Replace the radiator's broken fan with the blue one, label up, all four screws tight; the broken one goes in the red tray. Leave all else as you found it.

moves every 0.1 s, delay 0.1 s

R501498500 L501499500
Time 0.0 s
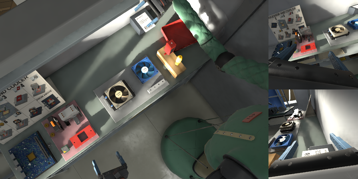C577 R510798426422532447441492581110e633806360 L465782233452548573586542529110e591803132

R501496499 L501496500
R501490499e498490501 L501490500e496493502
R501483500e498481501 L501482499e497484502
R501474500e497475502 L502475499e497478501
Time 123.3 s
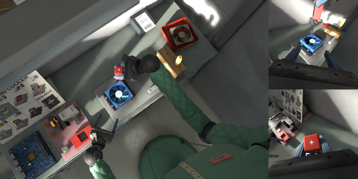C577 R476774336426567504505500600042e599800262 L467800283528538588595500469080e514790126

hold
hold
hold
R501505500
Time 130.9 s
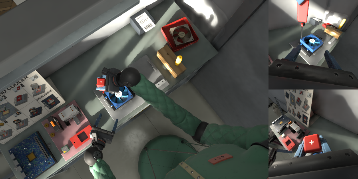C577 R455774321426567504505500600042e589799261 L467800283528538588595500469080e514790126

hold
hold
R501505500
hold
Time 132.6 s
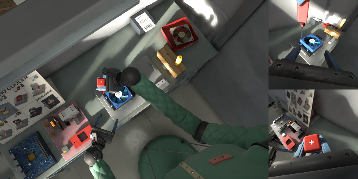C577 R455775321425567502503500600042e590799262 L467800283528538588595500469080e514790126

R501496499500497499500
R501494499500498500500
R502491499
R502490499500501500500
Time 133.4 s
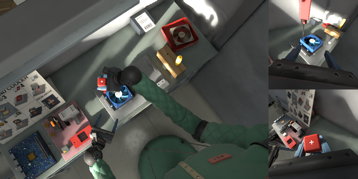C577 R458771321426567503503500600042e589798263 L467800283528538588595500469080e515790125

R548497492e519507465
R552498491
R552499492
R547501493
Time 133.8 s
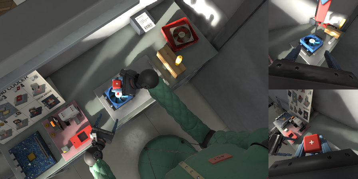C577 R480770317426567504505500600042e603802249 L467800283528537588595500469080e514790126

R538503495e530503492
R526503497e522502496
R514501498e511501499
R506500498
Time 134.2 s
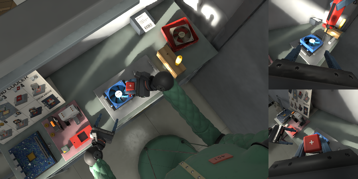C577 R491771315426567504505500600042e612803246 L467800283528538588595500469080e514790126

hold
hold
hold
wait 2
R502500500
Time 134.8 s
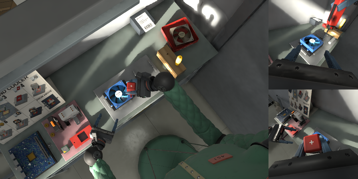C577 R492772315426567504505500600042e614803246 L467800283528538588595500469080e514790126

R503501500
R503502499
R502502499
R501502500500500499500
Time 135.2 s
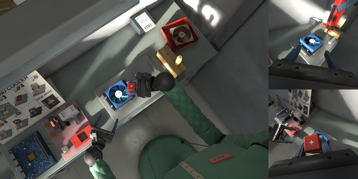C577 R492773315426567504505500600042e614803245 L467800283528538588595500469080e514790126

R501501500
R502501500
hold
hold
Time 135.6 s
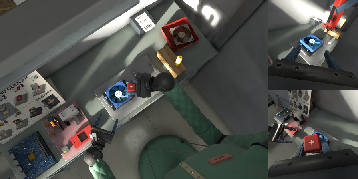C577 R492773315426567504505500600042e614803245 L467800283528538588595500469080e514790126

hold
R501503500
R500505499
R500506499
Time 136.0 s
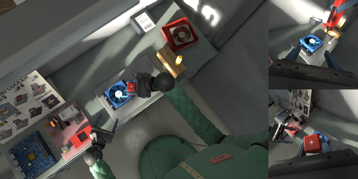C577 R492773315426567504505500600042e614803245 L467800283528538588595500469080e514790126

hold
R501507500
hold
hold
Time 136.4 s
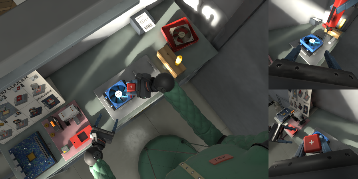C577 R492773315426567504505500600042e614803245 L467800283528538588595500469080e514790126

R500506500500500499500
hold
hold
hold
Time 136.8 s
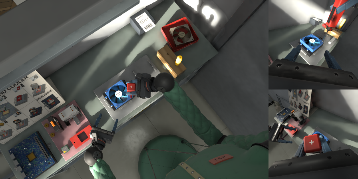C577 R491774315426567504505500600042e614803245 L467800283528538588595500469080e514790126

hold
hold
R501505500
hold
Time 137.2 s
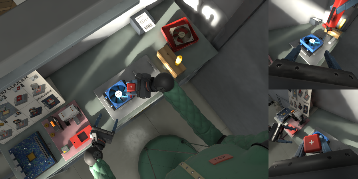C577 R491774315426567504505500600042e614803245 L467800283528538588595500469080e514790126

R501505500
hold
R501505500
hold
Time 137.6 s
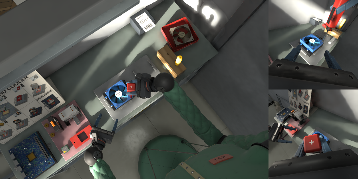C577 R492774315426567504505500600042e615803245 L467800283528538588595500469080e514790126

R501505500
hold
R501505500
hold
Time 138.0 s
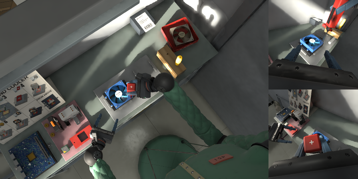C577 R492774315426567504505500600042e615803244 L467800283528538588595500469080e514790126

R501505500
hold
hold
R501505500
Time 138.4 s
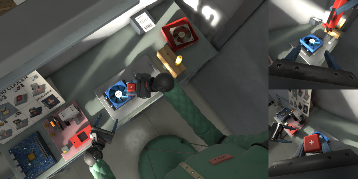C577 R492775315426567504505500600042e615803244 L467800283528538588595500469080e514790126

hold
hold
hold
hold
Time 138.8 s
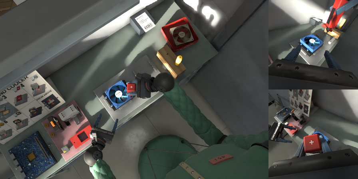C577 R492775315426567503504500600042e615803245 L467800283528538588595500469080e514790126

hold
R501506501
hold
hold
hold
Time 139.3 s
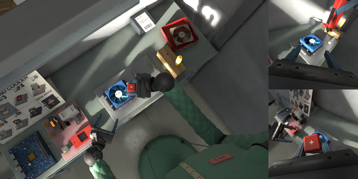C577 R492775315426567503503500600042e615803245 L467800283528538588595500469080e514790126

hold
R500503500500500499500
R500501500500498499500
R501499500500497499500
R501497499500497500500
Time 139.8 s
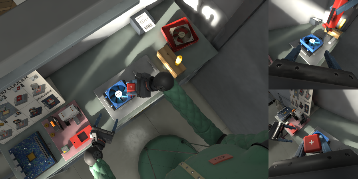C577 R491775315426567501501500600042e615803246 L467800283528538588595500469080e514790126

R502495498
R502492498
R502491499501501500500
R502490501500503500500
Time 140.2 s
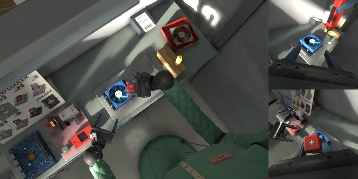C577 R491773315426567500500500600042e615803248 L467800283528538588595500469080e514790126

R507489507500506501500e497499500
R513488515500509501500e499499500
R523491527500512500500e490499488
R531493537500515500500e483499479
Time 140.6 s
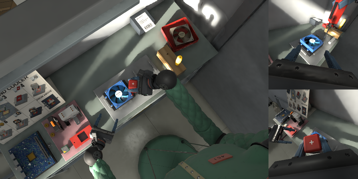C577 R495769319426567507510500600042e614803247 L467800283528538588595500469080e514790126

R536496541500516500500e489499486
R538496544500516500500e493500495
R538496544500516500500e480498489
R539496545500517500500e477497490
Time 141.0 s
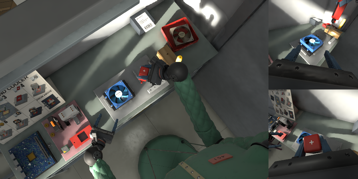C577 R509768337430567523531500595042e610803241 L467800283528538588595500469080e514790126

R537496543500517500500e486498500
R537496543501516500500e495500510
R538496544501516500500e496500514
R540496544500516500500e495500516
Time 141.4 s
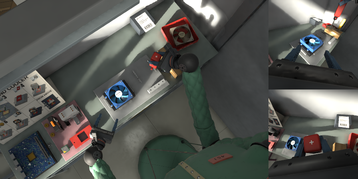C577 R525767355437567539553500585042e604802240 L467800283528538588595500469080e514790126

R539496543500516500500e494499517
R538496543500516500500e494499518
R535498540501515499500e487498514
R531502534501513499500e482497509
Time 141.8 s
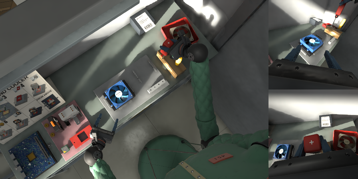C577 R540766373447567552570501571042e602802247 L467800283528538588595500469080e514790126

R521508522500509500500e488499502
R511513510e498500496
R505514502500502500500e503500494
R502511500
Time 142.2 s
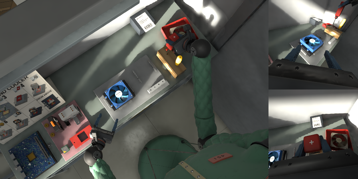C577 R547771381453567557577500563042e598801248 L467800283528538588595500469080e514790125

R501507500
R501503500
hold
R501499499
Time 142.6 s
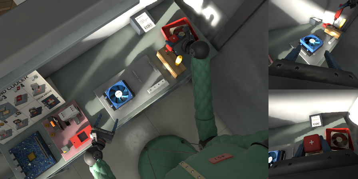C577 R547774381454567557578500563042e599801245 L467800283528538588595500469080e514790126

hold
R502498499
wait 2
R501504500
R501511499
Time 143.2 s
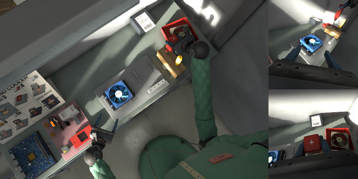C577 R547774381453567557578500563042e599801245 L467800283528538588595500469080e514790126

R502520499
R502525499e507501489
R502525499e508501490
R502520499e505501493
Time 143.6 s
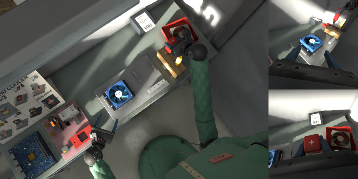C577 R547782381454567558578500563042e601802241 L467800283528538588595500469080e514790126

R501513499
R501507499500500500522
hold
hold
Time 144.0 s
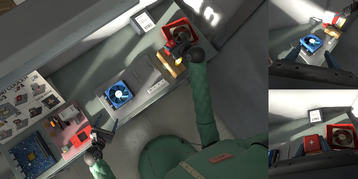C577 R547789381454567558578499563042e603802238 L467800283528538588595500469080e514790126

hold
hold
hold
hold
R503497498
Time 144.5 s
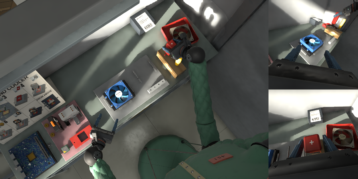C577 R547789381454567558578500563064e602802238 L467800283528538588595500469080e514790126

R505493495
R509488490
R512485487e507501496
R509488490e515502502
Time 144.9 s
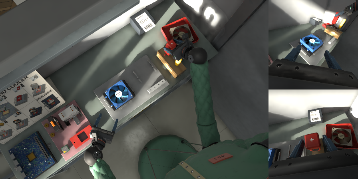C577 R549785378454567558578500563064e603802237 L467800283528538588595500469080e514790126

Re522502508
Re525502512
Re526502512
R503498498500500501503
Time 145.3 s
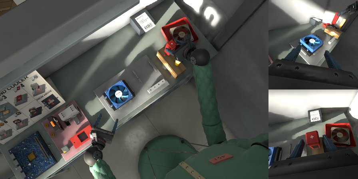C577 R551784377454567558578500563064e614803239 L467800283528538588595500469080e514790126

R510491489e496499491
R518485479e479497476
R523487471e488497469
R526492468
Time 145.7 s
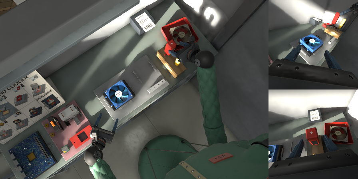C577 R556780371453567558578500563067e612803235 L467800283528538588595500469080e514790126

R526496470
R524498474e531497479
R518500481e538498489
R511500489e531498496
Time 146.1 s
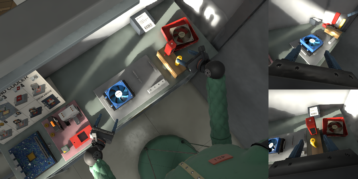C577 R565778359453567558578500563067e618801222 L467800283528537588595500469080e514790126

R505500495
hold
hold
hold
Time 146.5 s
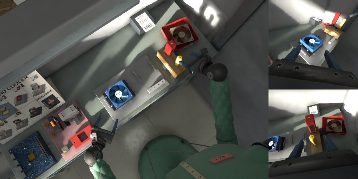C577 R567779357453567558578500563067e626801220 L467800283528538588595500469080e514790126

hold
hold
hold
hold
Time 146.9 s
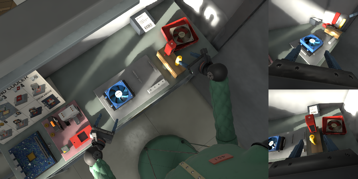C577 R567779357453567558578500563067e626801220 L467800283528538588595500469080e514790126

hold
hold
hold
hold
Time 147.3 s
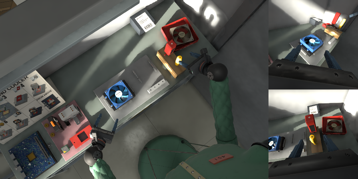C577 R567779357453567558578500563067e626801220 L467800283528538588595500469080e514790126

done
